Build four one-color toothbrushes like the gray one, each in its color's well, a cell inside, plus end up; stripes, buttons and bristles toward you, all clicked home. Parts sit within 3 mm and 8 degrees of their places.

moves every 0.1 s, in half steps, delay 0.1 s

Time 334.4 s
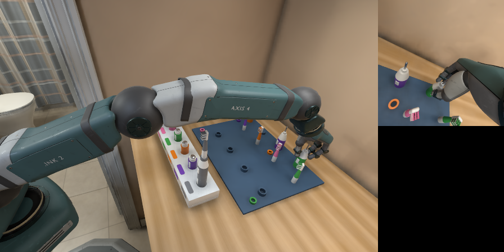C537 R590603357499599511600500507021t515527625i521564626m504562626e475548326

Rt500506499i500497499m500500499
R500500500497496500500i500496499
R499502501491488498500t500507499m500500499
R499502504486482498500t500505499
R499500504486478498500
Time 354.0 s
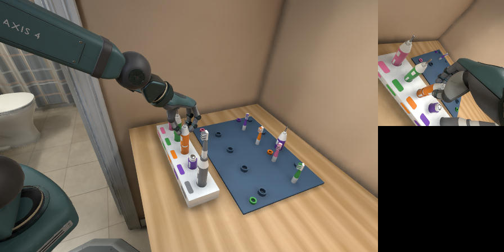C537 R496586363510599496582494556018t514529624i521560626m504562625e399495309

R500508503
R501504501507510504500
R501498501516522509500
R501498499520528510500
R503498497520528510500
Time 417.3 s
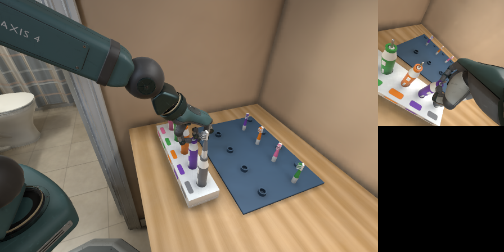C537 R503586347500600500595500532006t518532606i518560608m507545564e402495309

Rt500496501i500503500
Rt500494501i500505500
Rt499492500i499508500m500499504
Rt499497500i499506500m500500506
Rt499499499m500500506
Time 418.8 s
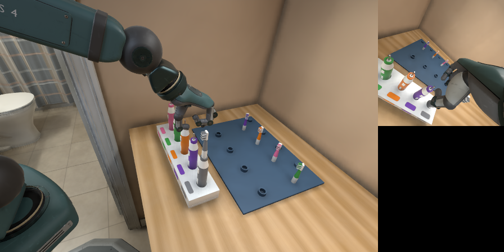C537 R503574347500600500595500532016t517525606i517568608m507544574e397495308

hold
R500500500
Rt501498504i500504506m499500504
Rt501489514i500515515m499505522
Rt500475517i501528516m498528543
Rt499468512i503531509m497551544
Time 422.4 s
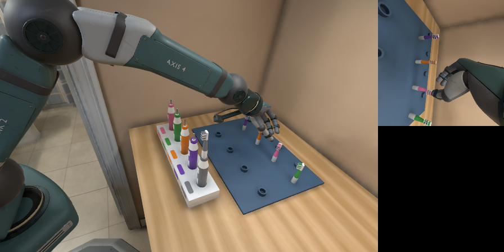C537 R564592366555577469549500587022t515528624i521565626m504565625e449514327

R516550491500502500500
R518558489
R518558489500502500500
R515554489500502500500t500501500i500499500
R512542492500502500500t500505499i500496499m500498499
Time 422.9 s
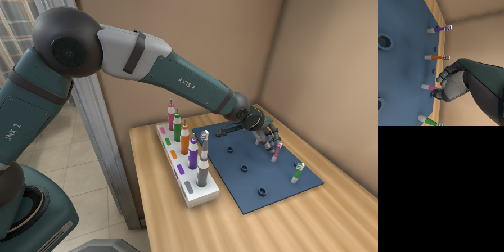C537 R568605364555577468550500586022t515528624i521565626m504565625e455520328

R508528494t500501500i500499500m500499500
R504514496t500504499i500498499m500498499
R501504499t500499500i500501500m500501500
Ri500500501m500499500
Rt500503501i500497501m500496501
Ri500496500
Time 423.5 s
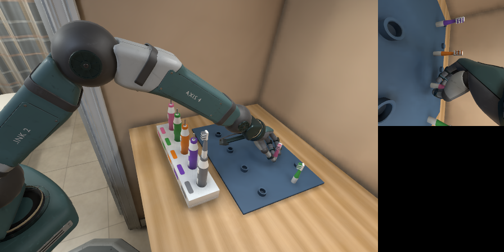C537 R570612362554577467551500586018t515531624i521564626m504564625e458523329

Rt500504500i500493499m500495500
Rt500506500i500494500m500494500
Rm500494500
Rt500500499i500501500m500497500
Rt500505498i499496498m500499498
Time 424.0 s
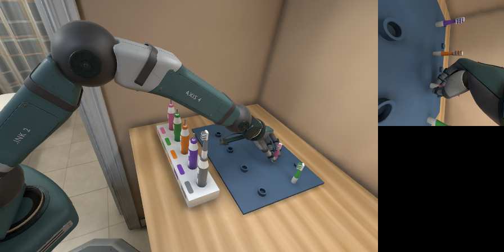C537 R570612362555577467551500586008t515535625i522558626m504557627e458523329

Rt500507497i499495498m500499498
Rt500505499i500496499
hold
R500500500501502501500
R503498500509510511500
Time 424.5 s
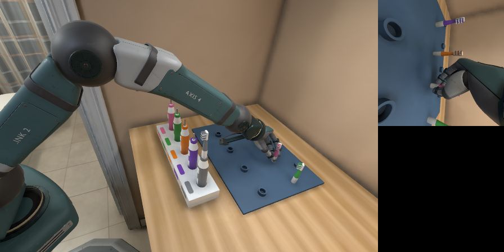C537 R570612362554577467551500586008t515535625i522558626m504558625e458523329

R504498498514518520500
R505498497517522523500
R506498500517524523500
R506498500518526522500
R504498498518526519500
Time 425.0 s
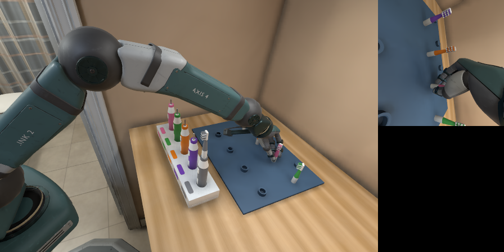C537 R571611362533590471566500575007t515535625i522557626m504557625e461526329

R504500498519528517500
R504498498519528514500
R504498498519528514500
R503500497521530513500
R504500496520530510500
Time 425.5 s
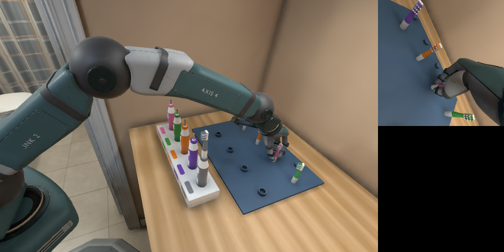C537 R571611362512598482584500555007t515536625i522557626m504557625e463529328

R504498496520530510500
R503498497519530509500
R503500497520530507500
R501500496522530506500
R501500496520530504500
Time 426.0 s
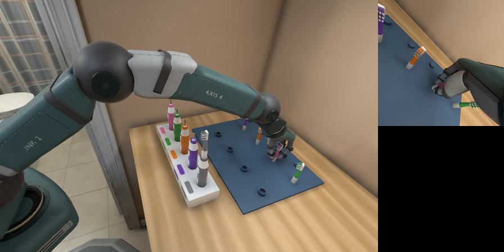C537 R571611362500600499596500529006t514536625i522557626m504557625e464530327

R501500496521530503500t502504499i499497499
R500500497521528503500
R500498497513518501500
hold
hold
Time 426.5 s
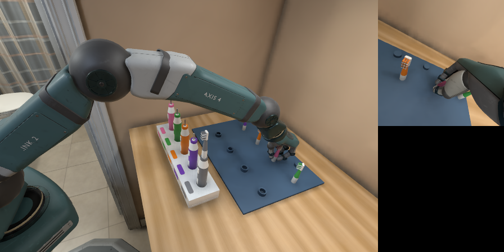C537 R571611362499599515600500507006t515536624i521557626m504557625e464528326

hold
R500484500
R496468502
R481454507500498500500
R463448515500496500500
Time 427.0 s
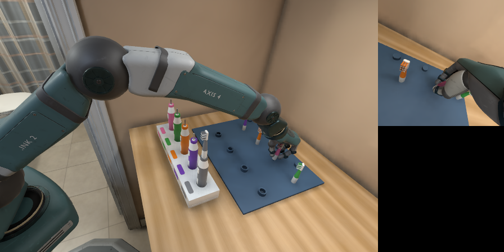C537 R570607362499599515600500507006t515536624i521557626m504557625e461525326

R438450525500494500500
R418458532499492501500
R410462535499490501500
R409464537500490500500t501505498
R409466537499490501500i500496498
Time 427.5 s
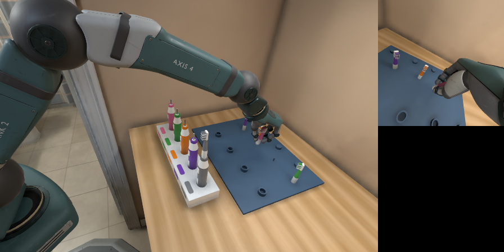C537 R551595369498599515599499514006t515536624i521557626m504557625e444511325

R407464538499488501500
R407464538499488501500
R407466538499488501500
R407466538499486501500
R409464539499486501500
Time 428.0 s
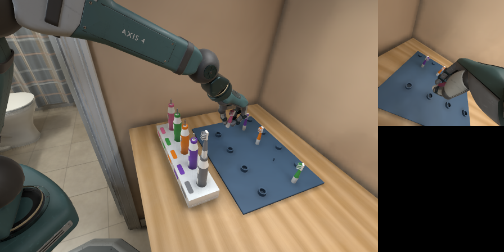C537 R526586377497599515597499526005t515537624i521557625m504557625e426501322

R407464538501486501500
R407466538500484500500
R407466538499482501500
R409464539500482503500
R409464539500482503500
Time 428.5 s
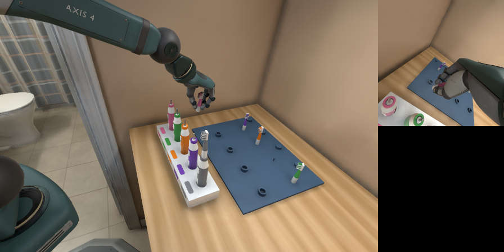C537 R502576386495599514592499540005t515537624i521557625m504557625e409496316

R413468538500482503500
R430474531500486500500
R450482523500490500500
R473490516499494501500t500503499
Ri499497499
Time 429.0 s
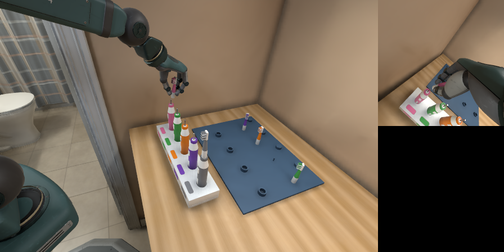C537 R484569392493599513586500551005t515537624i521557625m504557625e401495311

hold
hold
hold
hold
R499498501496490496500
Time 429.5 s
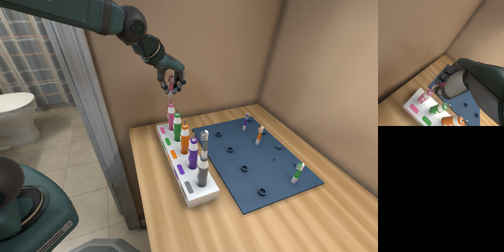C537 R483569393492599513586500552006t515536624i521557625m504557625e401495311

R499498501490480491500
R499500501488476489500
R497500503489476488500
R496498502489476488500
R496498502489476488500
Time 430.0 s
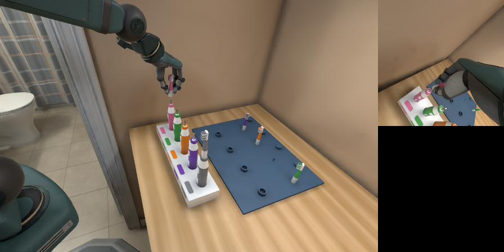C537 R483569393501600502573498568006t515536624i521557625m504557625e401495311

R499500501491476486500
R497500500491478486500
R497500500494486492500t501504499
hold
Ri500497499
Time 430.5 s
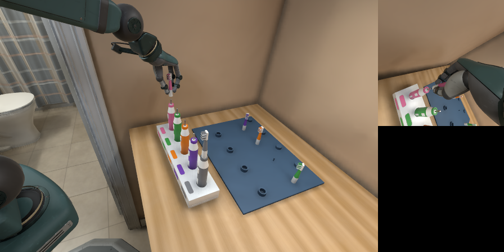C537 R482569393510599496562497579006t515536624i521557625m504557625e401495311

hold
Rt501506499i500496499
R499502501t501510497i500493498m500498499
R499506504t501512496i500491497m500497499
R500512503
R500516500i499492497m501496499
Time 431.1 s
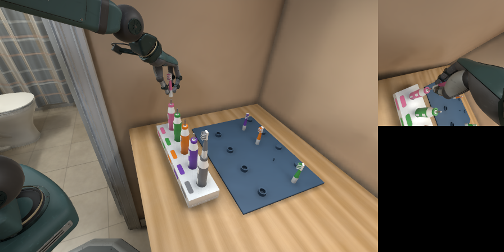C537 R482570394510599496562497578003t514538624i522556625m504557625e401495311

R499516499
R500514500t502510497
R500508500
R500506500
hold
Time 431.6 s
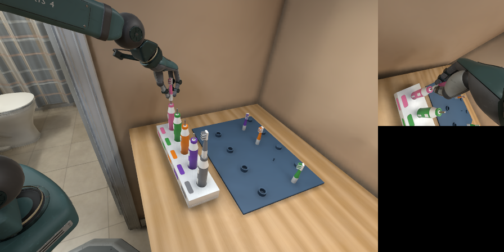C537 R482573394510599496562497578004t514538624i521556625m504557625e402495312

hold
hold
R500506500
R500512500
R500514500
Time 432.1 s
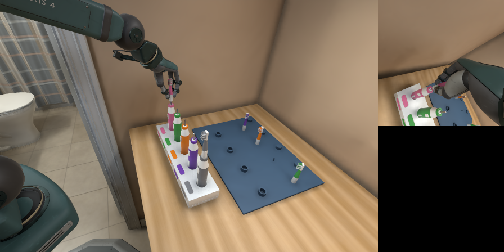C537 R482574394510599496562496578004t514538624i521556625m504557625e402495312

R500516500
R500516500t503511496m500496498
hold
hold
hold
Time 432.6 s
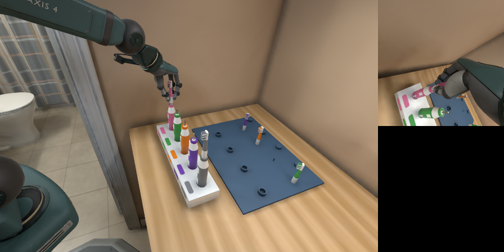C537 R482576394510599497562496578003t515538624i521555625m504557625e402495312

hold
R500502500
R500500500t502508498i499495498m500497499
R500500500t501503499i500498499m500499499
Rt500499500i500501500m500501500
Rt500497500i500503500m500503500
Rt500497500i500503500m500503500
hold
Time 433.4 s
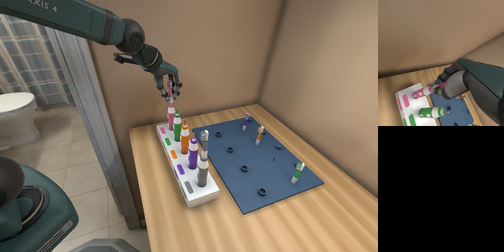C537 R482576394510599496562497578008t514535624i521558625m504559625e402495312

Ri500502500m500502500
Rt500499500i500502500
R500498500t501494500i500507500m500506500
R501494499507508501500t501489500i500511500m500511500
R503488497514518505500
R501486496516522506500
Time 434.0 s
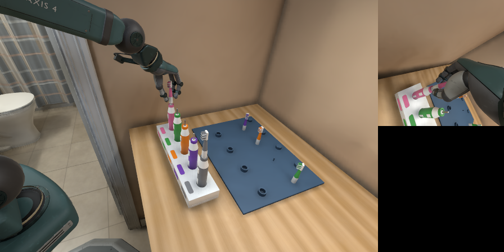C537 R482575394509600499565495576026t515527624i521568625m504568625e401495311

R503486497519522506500
R503486497519522506500
R501488496517518505500
R501492499511512502500
hold
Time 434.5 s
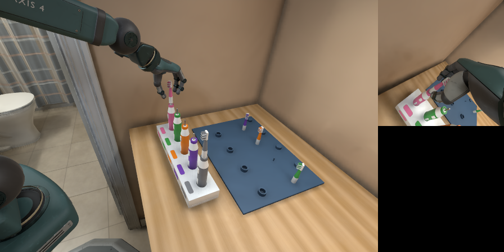C537 R483571393505599514579487561033t515523624i521571625m504572625e398495308

hold
R500504500490488496500t500504500i500497500m500496500
R499506501481476491500
R499508504478472489500i500497500m500496500
R499506504480472490500t500503500i500497500m500496500
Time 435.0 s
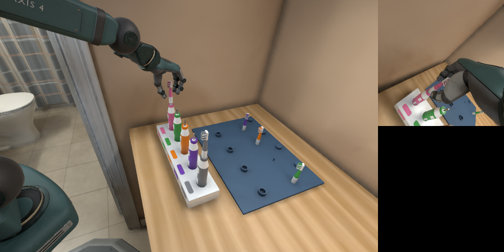C537 R483572393508599507572490569027t515526624i521568625m504568625e400495310

R497506503480474490500i500497500m500496500
R497508503481472488500t500502500i500497500
R497508503482472487500t500498500i500501500m500501500
R496508502484472485500t500503500i500499500m500499500
R496508502484472485500t500502500i500498500
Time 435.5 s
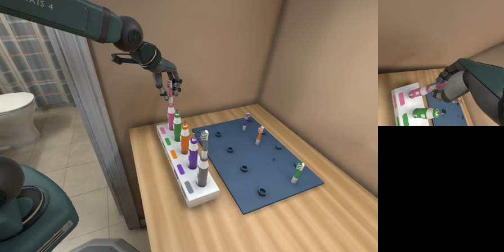C537 R483574394520598492550496586023t516528624i521566625m504565625e402495311

R497508500486474485500i500499500m500499500
R497506500492484491500i500498500m500499500
Rt500503500
R500500500t499500500
Rt500502500m500499500
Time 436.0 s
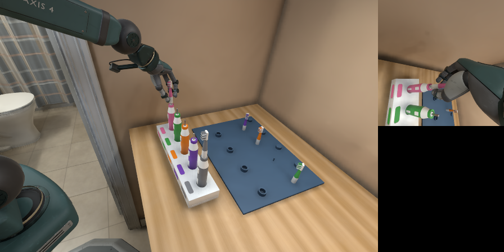C537 R482575393530595489536500593017t516531624i521563625m504563625e401495311

Rt499503500i500497500m500496500
hold
Rt500503500i500497500m500496500
Rt500503500i500496500m500496500
Rm500496500
Rt500503500i500496500m500495500
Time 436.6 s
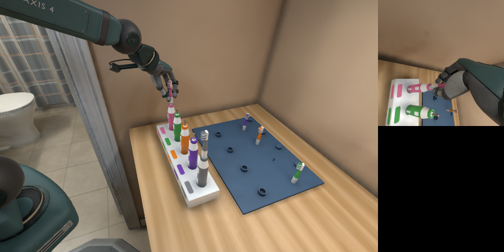C537 R482575393530595489537500593009t515535624i521560625m504558625e402495312

Rt500498500i500501500m500495500
Rt500502500i499499500m500500499
Rt501507498i499496499m500500499
Rt501509497i499495498m500499498
Rt501507498i500495498
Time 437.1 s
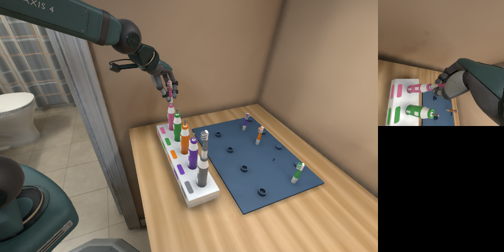C537 R482575393530595489537500593006t515536624i521558626m504556625e402495312

Rt500507498i500494498m500496499
hold
hold
hold
R500498500502506504500
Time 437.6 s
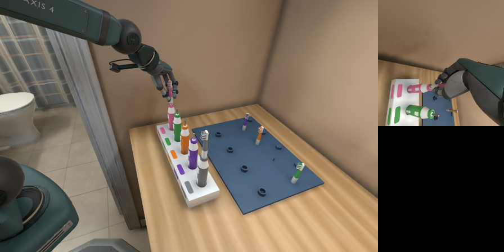C537 R482575393530595489537500593005t515536624i521557625m504555625e402495312

R503498500503512508500
R503498500503514511500
R503500500505514510500
R500504500503510505500
R500510500502506504500
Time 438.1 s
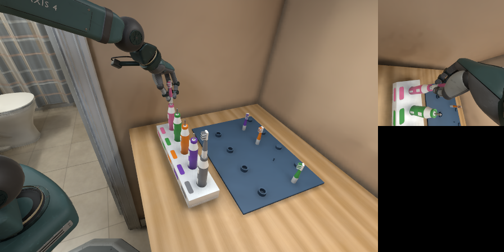C537 R483575393521597489546500589005t515536624i521557625m504554625e403495312

R503508500505512507500
R504506498509522514500t502508498
R504504498511528518500t503510497i499495498
R504504498511530518500t503511497i499494498
R504504498512530516500
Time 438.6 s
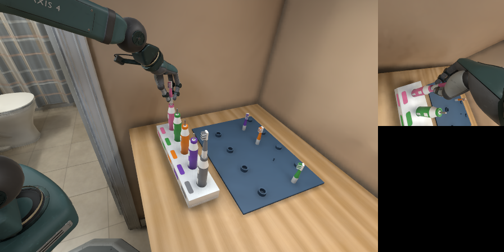C537 R483576393509599493561500579004t514536624i521556625m504554625e404496313

R503504497514530515500
R503504497515530513500m501497498
R503504497515530513500
R503504497516530512500
R501504496518530510500
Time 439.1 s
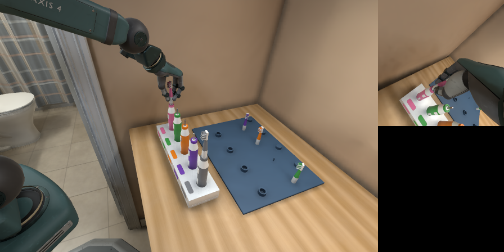C537 R483576393495600506580500560004t514537624i521557625m504554624e403495313

R501506496519530512500
R501506496519528512500
R501506496519528509500
R501504496519526509500
R500500497513516506500i500492497m500498500
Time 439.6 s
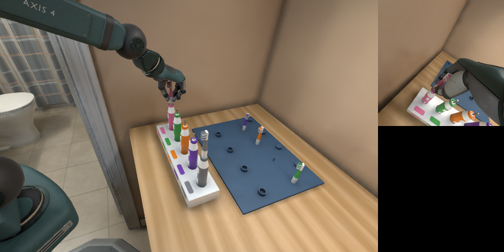C537 R483576393490597524592500539004t515537624i521557625m504554624e401495311

R500496500506506502500t501507498i500494498
R499496501t500502499i500498499m500499500
Rt500499500i499501500m500501500
Rt500497500i499503500m500503500
Rt500497500i499503500m500504500
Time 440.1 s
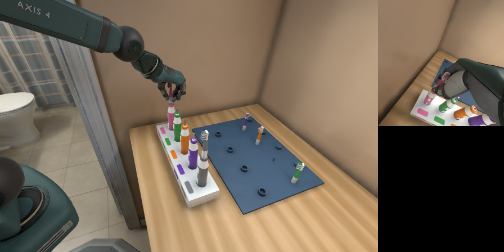C537 R483575393490595530595500532007t515535624i521559626m504555624e400495310

hold
Rm500503500
Rt500499500m500503500
R500500500499498499500t500494500i501505500m500507501
R500494500494488492500t500490500i501510500m500512501
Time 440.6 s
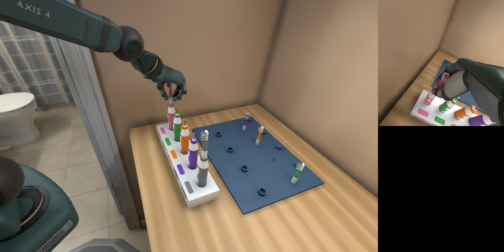C537 R483575393490595530595500532013t515533624i520561626m504560624e400495310

R499490501488478487500
R497488503486474482500t500494500
R497488503488472481500
R496488502486472480500
R497488500488476481500
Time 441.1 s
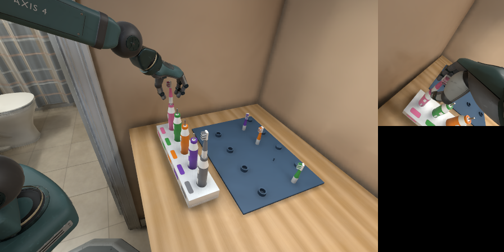C537 R483573393499598519585491552034t515523624i521571626m504571625e399495309

R499492501494486489500
hold
hold
hold
R499506501493492499500t500505500i500494500m500495500
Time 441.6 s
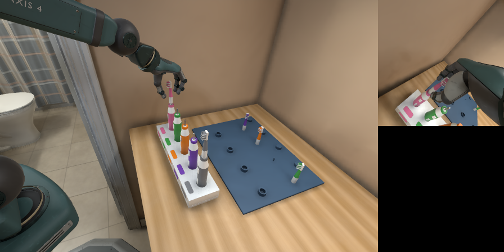C537 R483571393505599515579488560034t515522624i521571626m504571625e399495308

R500510503484484499500
R499512504482482500500i500494500m500495500
R499510504483482498500t500504500i500496500m500495500
R499510504483480498500t500503500m500497500
R499510504483482498500i500497499
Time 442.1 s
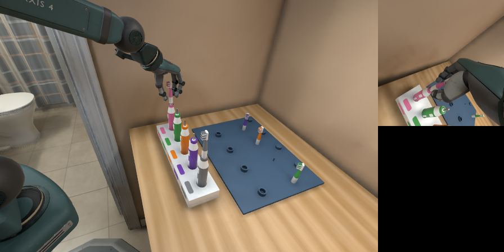C537 R483574393505600500568497573020t515529624i521564626m504564625e402495312

R500508503490488499500t500506499i499495499m500498499
R500502500497496500500t500501500i500499500m500499500
Rt500504499i500498499m500498499
Rt500498500i500503500m500501500
Rt500502500i500497500m500495500
Rt500502501i500498501m500496501
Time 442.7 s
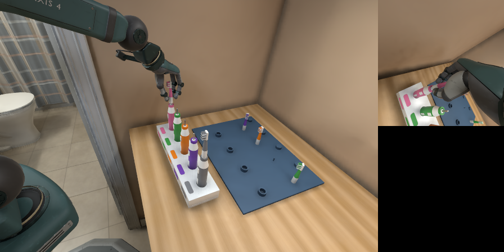C537 R483575393506600495565500576015t515532624i521561625m504562625e403495313

hold
Rt500503500i500496500m500495500
Rt500504500i500495500m500494500
Rt500505500i500495500m500494500
Rt500501499i500499499m500499499
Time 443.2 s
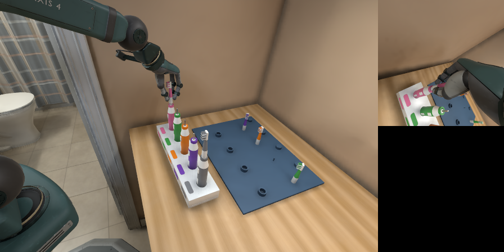C537 R483575393506600495565500576006t515535625i521556626m504555626e403495313

R500500500t500506498i500497498m500499498
Rt501510496i499495497m500498497
Rt501512496i499493497m500496498
Ri499493498
Rm501496499
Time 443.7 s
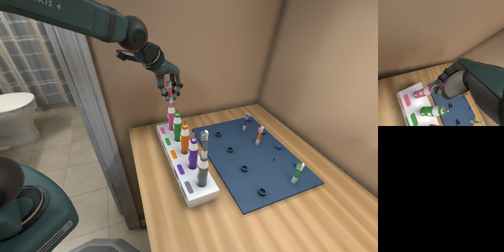C537 R483575394506600495565500576004t516537624i521556625m503555625e403495313

hold
Rt500510497
hold
hold
R500498500497494497500
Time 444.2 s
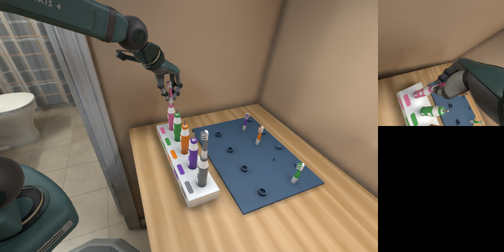C537 R483575394506600495565500576004t516536624i521556625m504555625e403495313

R499498501494486492500
R499500501492482491500
R497502500494484492500
R497506500497490495500
R500508500499498499500
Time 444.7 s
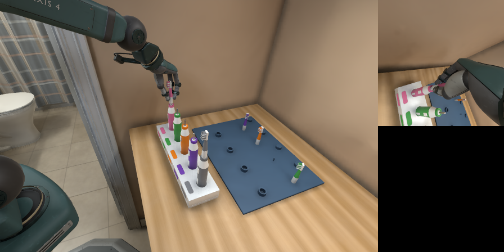C537 R482576394514599491555500584004t516537624i521556625m504555625e403495313

R503508500503510505500
R503508500508520512500
R503506497509524514500
R503506497511524512500
R503506497512524513500
